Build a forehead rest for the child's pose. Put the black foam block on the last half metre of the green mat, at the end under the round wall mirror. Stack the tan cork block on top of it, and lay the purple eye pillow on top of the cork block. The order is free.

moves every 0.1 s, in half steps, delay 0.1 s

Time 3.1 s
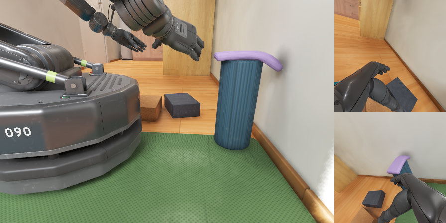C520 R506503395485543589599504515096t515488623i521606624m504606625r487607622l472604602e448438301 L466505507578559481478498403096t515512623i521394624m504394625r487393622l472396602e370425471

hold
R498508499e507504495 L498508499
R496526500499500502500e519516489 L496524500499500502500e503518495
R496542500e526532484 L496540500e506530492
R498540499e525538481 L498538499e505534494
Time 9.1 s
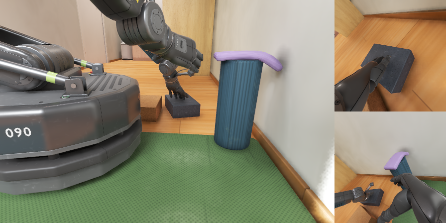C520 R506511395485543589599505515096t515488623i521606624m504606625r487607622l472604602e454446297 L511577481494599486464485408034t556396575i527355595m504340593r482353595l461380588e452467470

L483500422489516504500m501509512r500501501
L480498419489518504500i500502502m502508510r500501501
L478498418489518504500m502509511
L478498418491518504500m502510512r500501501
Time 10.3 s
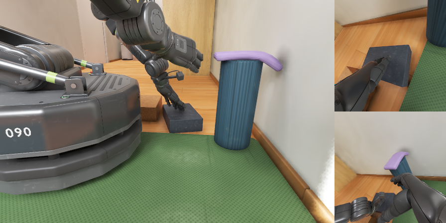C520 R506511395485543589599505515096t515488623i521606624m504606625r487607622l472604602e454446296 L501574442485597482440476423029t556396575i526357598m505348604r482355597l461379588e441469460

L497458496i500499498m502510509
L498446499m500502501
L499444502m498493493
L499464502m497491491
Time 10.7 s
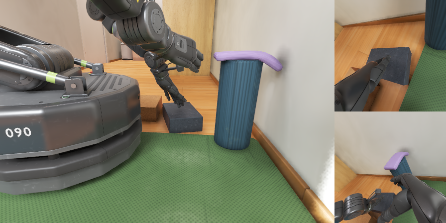C520 R506511395485543589599505515096t515488623i521606624m504606625r487607622l472604602e454446296 L501566441484597480440475424024t556396575i526359600m507356611r482355597l461379588e435468462

L500484500m498492493
Lm499496496
hold
hold
Rt517509502i501507497m500503500r500501500
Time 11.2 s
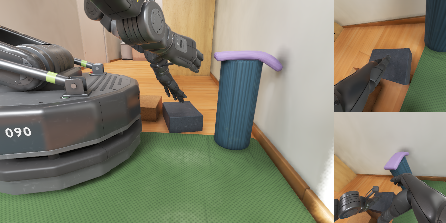C520 R506511395485543589599505515096t515488623i521606624m504606625r487607622l472604602e454446296 L501562442484597480440474424029t556396575i526359600m504347602r482355597l461379588e433468463

Rt548539497i502520490m500516497r499508497l499502499
Rt560569479i504529482m500529491r498521491l496506496
Rt540589459i505532475m500538481r496526486l492512490
Rt501582454i504521482m501531480r496527481l490514487
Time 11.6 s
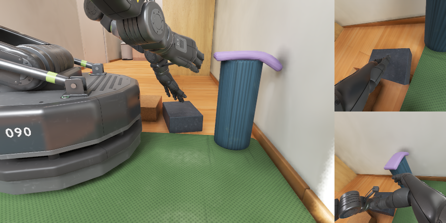C520 R506511395485543589599505515079t570534615i524628612m504628620r486621617l470607600e454446296 L501562442484597480440474424029t556396575i526359600m504347602r482355597l461379588e433468463

Rt482553468m501516488r497517486l492513486
Rt480525485i501504495m500508493r499511490
Rt488507498m500503497r499505495
R498500504499500502500t493503499i500501498 L501496503497500501500
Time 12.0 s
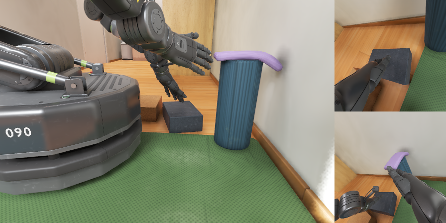C520 R506511395485543589599505515032t562600575i527642599m505652604r483642600l462619590e454446296 L501562442484597480440474424029t556396575i526359600m504347602r482355597l461379588e433468463

R496506516500504509500t496502500m500502498 L509488518491494500500
R496516531501510516500t498501500m500502498 L520476537485488499500
R493526546501514525500m500503497 L530464553477484497500e501496565
R493532555500518531500t500500499m500502497 L536458563472480497500e506492581
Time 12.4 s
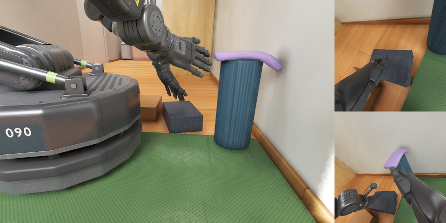C520 R506513398485541590599511512029t556604575i527643597m504653603r482645598l461620589e454448299 L503560445485595474443470423029t556396575i526359600m504347602r482355597l461379588e432468466

R497534559499520533500t500500499 L534460566470478498500e502490568
R500536558499520533500 L529464563468478497500e495492547
R500538558501518534500m500501498 L524466563468478497500
R503536557501518534500 L518472563470480498500
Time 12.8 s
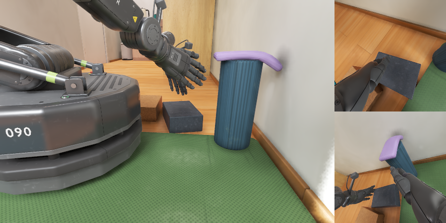C520 R505520410488538592594534499029t555604574i527643597m504652604r482645598l461620589e449456311 L510552457493588452454455424029t556396575i526359600m504347602r482355597l461379588e432466480

R506538556499518533500 L513478560470480496500
R508540555499520533500 L508482555470478496500
R511542555499520533500 L501488552470478498500
R514542554498518535500 L497492552470478498500
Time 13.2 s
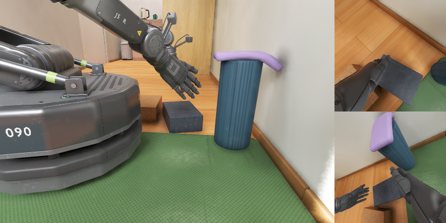C520 R506530423492535594580558485028t555604574i527643597m504651605r482645598l461620589e446464330 L514547470505573432466437430029t556396575i526359600m504347602r482355597l461379588e430463491

R514544552499518533500 L489498548470478498500
R515544550501520534500 L484502546470478498500
R515548550501520534500 L480508541470478498500
R517546546500518531500 L479512539472480497500
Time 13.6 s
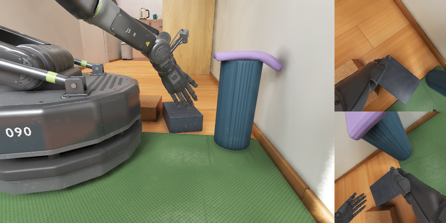C520 R510540434496533594560576476028t555604574i527643597m504651606r482645598l461620589e450468347 L512546480517557419475423441029t556396575i526359600m504347602r482355597l461379588e428461496

R514538538498514526500 L480512530477482497500
R511528528499510520500 L484508523483486498500
R505514513499506511500 L490502511
hold
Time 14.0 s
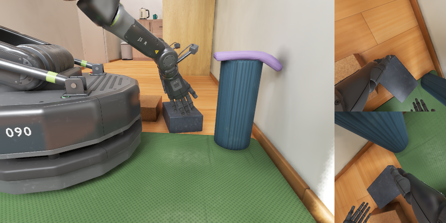C520 R512547442499532595543585471028t555604574i527643597m504651606r482645598l461620588e455468357 L508548486528543414480415451029t556396575i526359600m504347602r482355597l461379588e428461496

L500496500500500500500
R500498500l499502497 L498498499
hold
R500500500 L501500498
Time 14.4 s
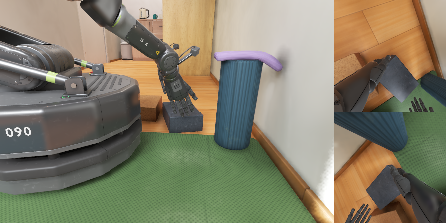C520 R512548442500533594543585470028t555604574i527643597m504651606r482645598l461620588e455468357 L508548486528543414480415451029t556396575i526359600m504347602r482355597l461379588e428461496

R501516503 L504514493
R501532507e537500512 L504532487
R501544512e553498515 L504544482
R500544513e558496522 L505544480
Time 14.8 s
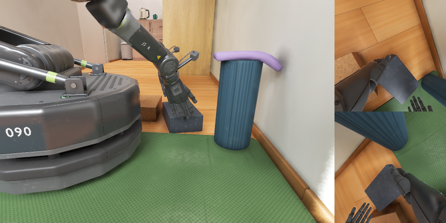C520 R512554444500533594543585471028t555604574i527643597m504651606r482645598l460620589e461468359 L509554484528543414480415451029t556396575i526359600m504347602r482355597l461379588e432463493

R497534519e552492530 L505534476
R496522525e543490535 L505520471
R496508527e528490534 L503508472
R494502526m500502497e514494529 L502502474
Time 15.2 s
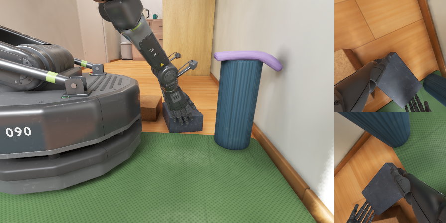C520 R512560448500533594543585470029t555604574i527643597m505653603r482645598l460620589e470467366 L510560479528543414480415451029t556396575i526358599m504347602r482355597l461379588e437464489

R495496520e508496520 L501500480
R495492515m499501498e506500505 L501498485l500499498
R494484513m499500499l500503496e498504490 L501490489496502500500i501500499l499499498
R495474511m498501498e488508479 L500482491i501500498m500501501l499499497
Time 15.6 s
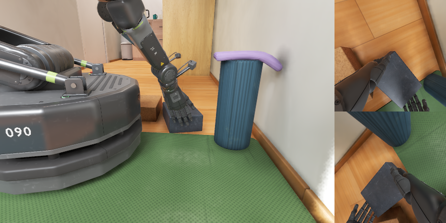C520 R512561449500536593543584468030t555604574i527644596m505654602r482645597l460621588e470466369 L510560477528545415480416449030t556396575i526357597m504346601r482355597l461378586e436464488

R496462509i500499501l500503496e482508469 L500470491i501500498r501501501l499499497
R498452508i500499502m499500499e479506465 L499460493i501500498l499499497
R496450507m499500498r501499501l499502496e484504465 L499456493i501500498l499499496
R496454507i500498502m499499499l499502497e491504469 L499460493i501500497
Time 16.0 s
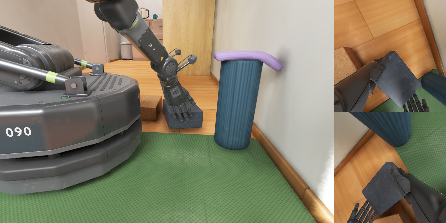C520 R512554450500535594543585468031t555604574i527645596m504655601r482645597l461622587e465468364 L510554477527544415480416450030t556396575i527356597m504346601r482355597l460378586e432464490

R499468506504500500500i500498502m499501497e499502479 L500472496i501502500m500501502
Rm499501497l500501498 Li501501498l500500499
Rm499502495r501499501 Li500500499l501500502
Rm500502495 Li500499500l501501503
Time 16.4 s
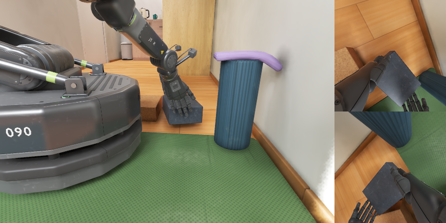C520 R512550450501534594542585469030t555604574i526644596m504655601r482645597l461621588e463468360 L510550477527544414480415450031t556396575i527357594m504345601r483354596l460377583e428463492

Rm500504493 Li500497499r500502502
R497494496m500504493r500499502l499502497 L500496491i500499501m500503503l500500501
R497494474503502499500m500504493l499502496 L503496468498502499500i499502503r500502502l500500501
R495496446503504499500m500501498l499503496 L503496441498504499500r500502502
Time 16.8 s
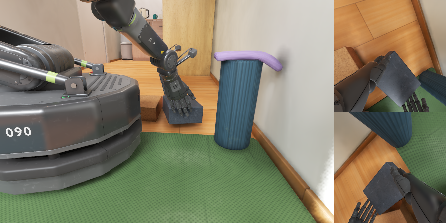C520 R512550448501533594542585469031t555604574i526644596m504656598r482645597l461621588e463468358 L510550475527543414480415451031t556396575i527355594m504346601r482355597l460377585e428463491

R494498419500506500500i501498502m501500500r500499501l499503495 L501496413498508499500r500502503l500500499
R494496405500508500500m500500501r501500500l499502497 L502496398500508500500r500502503l500499498
R493498398498510499500r501500500 L504496388500508500500i500501501
R493498396498512499500r500499501l500500499 L505496386498510499500i500500501l499499498
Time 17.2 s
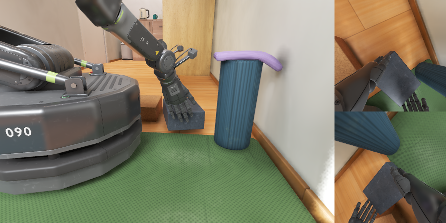C520 R511550429506535593541585466031t555604574i527644596m504656600r483646597l460621587e456468343 L511550455522544413477416452030t556396575i527356596m504347602r482355598l461378586e427465483

R493500396496512498500m500498502r499499501l500501498e470486429 L504496388498510499500r500501501e512510459
R494500399496512498500e476484432 L504496388498510499500e521506477
R494500399496512500500r500499501l500502497 L505496386498510499500e529504490
R494498399496512500500l500502497 L502498387499510502500r501501501e536506491
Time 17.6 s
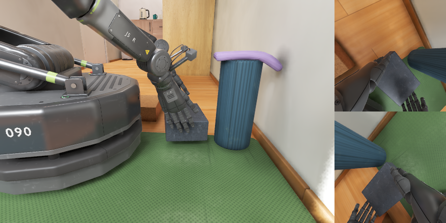C520 R510551410513538591538583460030t555604574i527643597m504654601r482645597l460621588e451466333 L512550435517543411474415454030t556396575i527356597m504347602r482355598l460378587e429467477

R494498399496512498500m500499501l500502496 L503498390499510502500l500498497e534508472
R495500397496512498500r500499501l500502496 L502500389498510499500i500499499e528508447
R496500395498512499500l500502496 L504498388498508499500i500501500l500498496e526506435
R496500395500510500500i500499502l499502496 L503500390500508500500i500501500
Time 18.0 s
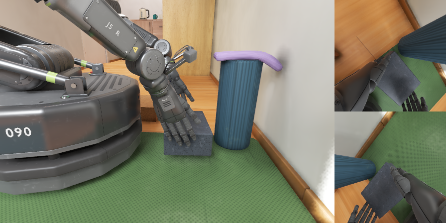C520 R509551386522542588534581453030t555604574i527643597m504654601r483645598l461622587e446459317 L513550409510543410470415456030t556396575i527356596m504347602r483355598l461378587e437468468

R496502391500508500500r499499501l499502495 L504502388500508500500l499498496
R498504396501506498500l499503494 L502504394498506499500l499497494e544496444
R497516411501504498500i500499501l499504494 L499514408498504499500l499498498e557494461
R499528430i500498502l500501498 L499528430i500500501e564492469
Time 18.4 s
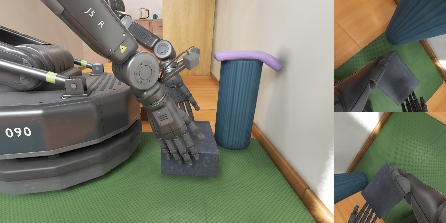C520 R509553366526542587532581451030t555604574i527644597m504654601r482645597l460623585e448454307 L513551390506543410468415457030t556396575i527357596m504347602r483355598l460377585e443468458

R498536459500502500500r500499501 L500536460499502502500r500501501l500498498e560490474
R501532485i500499501l500501499 L501534485l500499499e551490483
R500518500l500501499 L500520500500500500500e530494493
R499506502 Lm500501501
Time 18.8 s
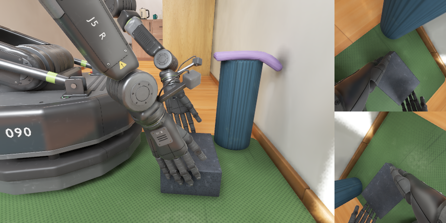C520 R509560359527542587531581451030t555604574i527643597m504654602r482644598l460623586e456453305 L513559382505543410468415458030t556396575i527356597m504347603r483356598l460376584e455466452

Rl500501498 Lr500499499
Ri499499501 L500498500
hold
R500498500l499501498 L501498503
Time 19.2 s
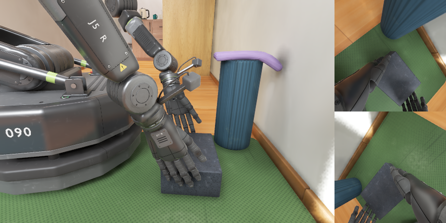C520 R509560359527542586532581451030t555604574i527643597m504653602r482644598l461622586e456453306 L513559382505543410468415458030t556396575i527356597m504347603r482355597l460375583e456466452

R497496487l499501499 L501496516m500499500
R497492474l499502497 L504494529e502504537
R497480465i500500499r500501500 L503482535e494506553
R496466467i500501499r500501499 L504464533m500500499
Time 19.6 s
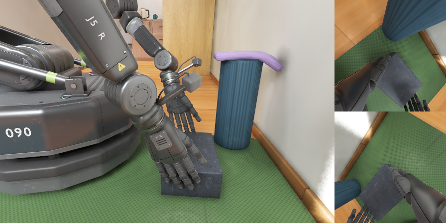C520 R509559354527542587531581451029t555604574i526642598m504653602r482644598l460622586e457451302 L514558387505543410468415458030t556396575i527356597m504346602r482355597l460375583e456467458

R495446478l500501499 L500444522m500499498
R497432492l500502497 L499434511m500499499
R499436497 L498438504m499500500
R501450498 L499452502m500501501
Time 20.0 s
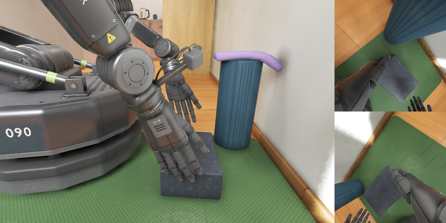C520 R508547351527542587531581451030t555604574i526644597m504653602r482645597l460622586e451444295 L514546390505543410468415457031t556396575i527356597m504345601r482355597l460375583e449468467

R500472500l500501499 L500472500
Rl500502497 L499490502
hold
R500496500
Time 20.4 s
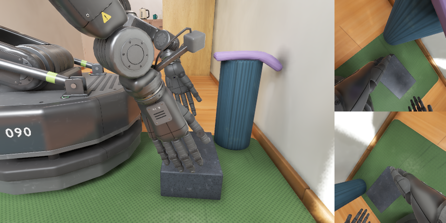C520 R508544351527542587531581451030t555604574i526643597m504653602r482645597l460623586e450442293 L514543390505543410468415458030t556396575i527356597m504347602r482355597l460375583e447468468

Rl499501499
Rl499502497 L498498504
L489496521498490499500
L477494542496480498500
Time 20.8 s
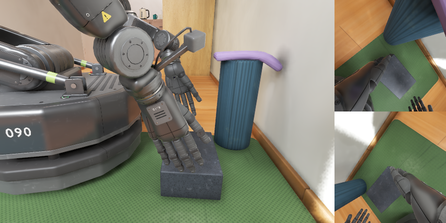C520 R508544351527542587531581451030t555604574i526643597m504653602r482645597l460622586e450442293 L514542392507543410469415457030t556396575i527356597m504347602r483355597l460375583e445468469

L464492563494470499500e426498537
L460490576494464499500e413492540
L458492584494462499500
L457492586493462501500
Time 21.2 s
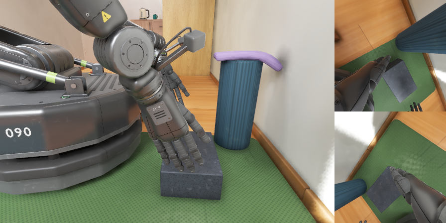C520 R508544351527542587531581451030t555604574i526643597m504653602r482645597l460622587e450442293 L506541407529539413479414454030t556396575i527356597m504347602r483355597l460375583e428467476

L458494589495462502500
L459494587494462504500
L458494589496460504500e425472512
L461496592496460504500
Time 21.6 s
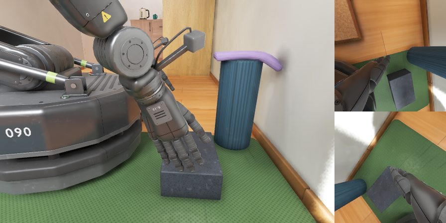C520 R508544351527542587531581451030t555604574i526643597m504653602r482645597l460622587e450442293 L498540426551537423495411454030t556396575i527356597m504347602r483355597l460375583e410461480

L461498592496462507500
L463500593496462509500
L463502593496462512500
L464504594498462513500
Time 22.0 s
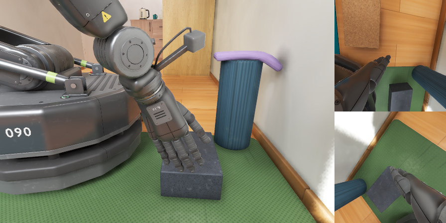C520 R508544351527542587531581451030t555604574i526643597m504653602r482645597l460622587e450442293 L491540446568540438513411457030t556396575i527356597m504347602r483355597l460375583e398455481

L464506594498464513500e467478508
L464506596497464514500e473480513
L465508597499464515500e479482514
L465510597498464517500e486486511
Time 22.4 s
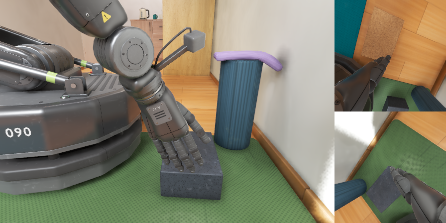C520 R508544351527542587531581451030t555604574i526643597m504653602r482645597l460622587e450442293 L484542464576546454531412463030t556396575i527356597m504347602r482355597l460375583e393452482

L467514598497466519500e491492500
L467516598499466520500e495498493
L465516597499468520500e501500503
L465518597498468521500e508502511
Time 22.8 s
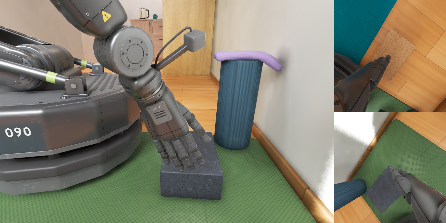C520 R508544351527542587531581451030t555604574i526643597m504653602r482645597l460622587e450442293 L476546488578557475552418476030t556396575i527356597m504347602r482355597l460375583e391450483

L467520598498468521500e515510501
L467520593498470521500e520514501
L472518575497476519500
L480512557500482513500
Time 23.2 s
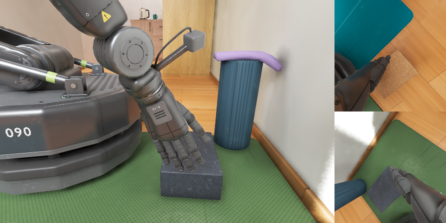C520 R508544351527542587531581451030t555604574i526643597m504653602r482645597l460622586e450442293 L469550505573567489566426489030t556396575i527356597m504347602r483355597l460375583e393451484

L489506530501490507500
L495502511
hold
Rl500501498
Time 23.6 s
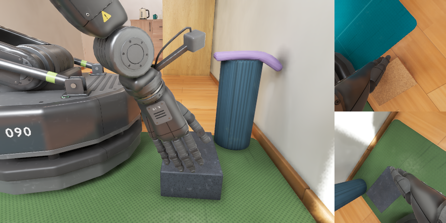C520 R508544351527542587531581451030t555604574i526643597m504653602r482645597l460622587e450442293 L467552511570571493570429493030t556396575i527356597m504347602r483355597l460375583e396452486

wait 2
L504522497
L508546497
L513558497
L520554496500502500500
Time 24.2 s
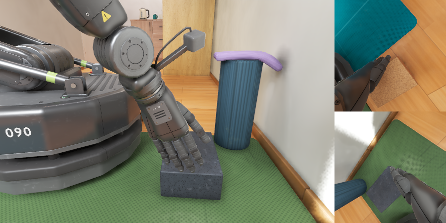C520 R508544351527542587531581451030t555604574i526643597m504653602r482645597l461621588e450442293 L469558511571570493570429493030t556396575i527356597m504347602r483355597l460375583e401456485

L530536495
L537516494
L543504481e531514495
L554500469i500501500
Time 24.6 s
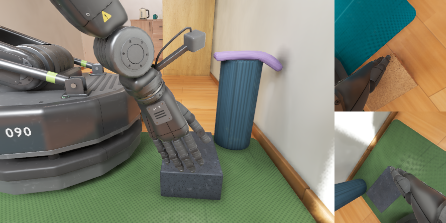C520 R508544351527542587531581451030t555604574i526643597m504653602r482645597l461621588e450442293 L474565510570571492570429492031t556396575i527355595m504347602r483354596l460375583e408459485

L568498458499500497500i499502502
L566498452i499503503r499503503
L569496452i499502503m499501502r498503504
L569496452r498504504
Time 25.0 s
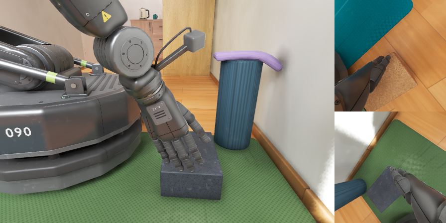C520 R508544351527542587531581451030t555604574i526643597m504653602r482645597l461621588e450442293 L486565502569572492571430491031t556396575i528355594m505346601r484354595l460375583e417464480

L567498455499500497500i499502503
L569498452i498503504m499503503r498504504
L566498452m499504504e546512480
L564496452i498503503r498503504
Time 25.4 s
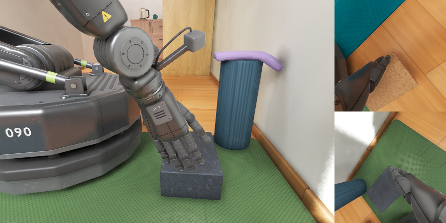C520 R508544351527542587531581451030t555604574i526643597m504653602r482645597l461621587e450442293 L499565493569572491571430490030t556396575i527356596m505346602r483355597l460375583e426467475

L559496458m499500500r498503504
L549496464497500496500m500499499r498502503
L517494479i499502502r498502502
L488488492m501499499
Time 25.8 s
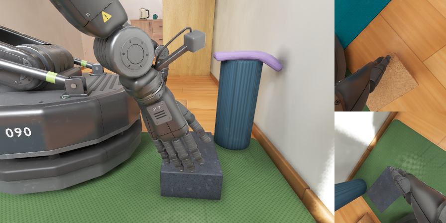C520 R508544351527542587531581451030t555604574i526643597m504653602r482645597l461621587e450442293 L509565486569571491571430490030t556396575i526357597m504347603r482355598l460375583e432468472

L471472499
L469454505i500499500r501498498
L478442505i501498498
L487440503r501498497e459492506
